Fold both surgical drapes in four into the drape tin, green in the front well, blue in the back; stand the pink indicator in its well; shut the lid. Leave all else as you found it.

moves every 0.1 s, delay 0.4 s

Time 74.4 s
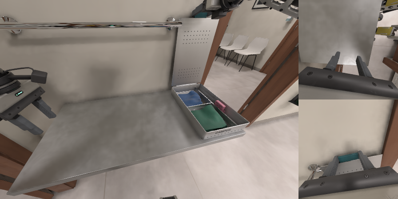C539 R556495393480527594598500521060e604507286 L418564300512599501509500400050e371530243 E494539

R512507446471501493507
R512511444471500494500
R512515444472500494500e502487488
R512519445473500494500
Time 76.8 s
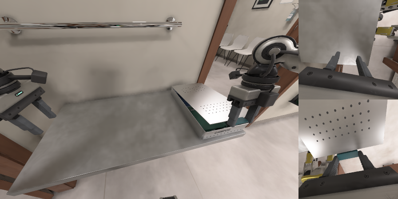C539 R576571302505597477598500521060e623523264 L418564300511599501509500400050e371530243 E494539

R500505500
R499504500
R499503500
R500502500
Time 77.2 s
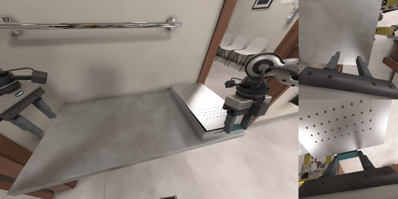C539 R576576302505597477598500521060e623524263 L418564300512599501509500400050e371530243 E494539

hold
hold
hold
R500500500500500500510
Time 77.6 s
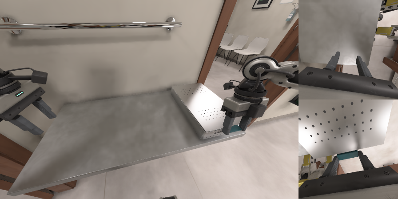C539 R576578302505597476598500521060e623524264 L418564300511599501509500400050e371530243 E494539

R500500500500500500503
R500500500500500500510
hold
hold
hold
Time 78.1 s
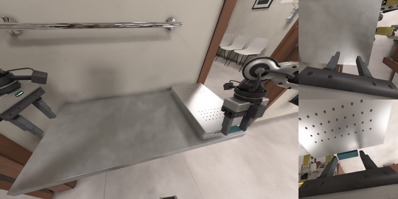C539 R576578302505597476598500521063e623524264 L418564300512599501509500400050e371530243 E494539

R500495500500500500510
R500486500
R500477499500500500505 L500499500500500500511
R500469498 L500497500
R501465494504503500510 L500494500500500500534
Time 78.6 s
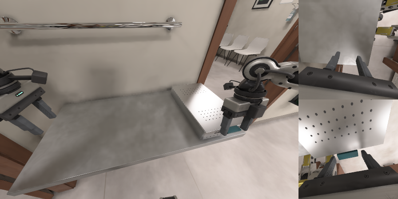C539 R576578302505597476598500521088e623524264 L418564300512599501509500400050e371530243 E494539

R502465489510509501500 L500491500
R504470485514512502506 L500490499500500500520
R504477485514511502500 L500492500
R503485488511509501500 L500495501
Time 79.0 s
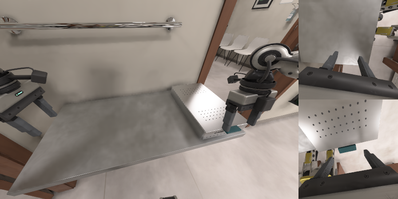C539 R576567301505597477598500521103e624523262 L418564300512599501509500400076e371530244 E494539

R501492493506506500500 L500497500
R501497497502502500500
L500500500
R500500500
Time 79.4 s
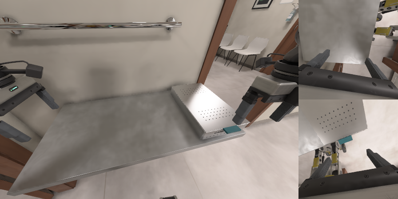C539 R577555295500600496600500505109e627527252 L418560300512599501509500400110e371529245 E494539

R499500500500500500500
hold
hold
hold
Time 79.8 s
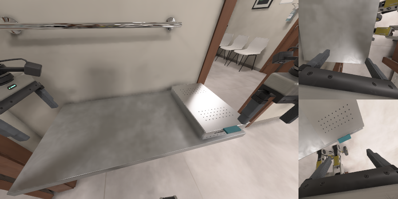C539 R577554294500600500600500501109e627527251 L418559300512599501509500400110e371529245 E494539

hold
hold
hold
hold
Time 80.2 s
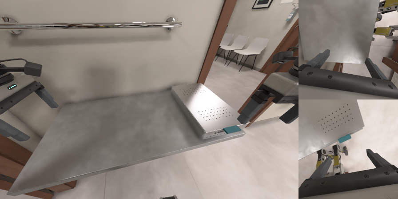C539 R577554294500600500600500501109e627527251 L418560300512599501509500400110e371529245 E494539

hold
hold
hold
hold
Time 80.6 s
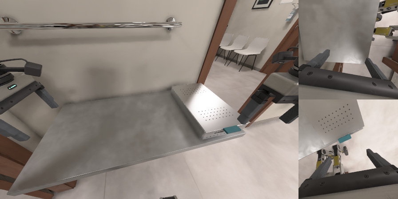C539 R577554294500600500600500501109e627527251 L418560300512599501509500400110e371529245 E494539

done
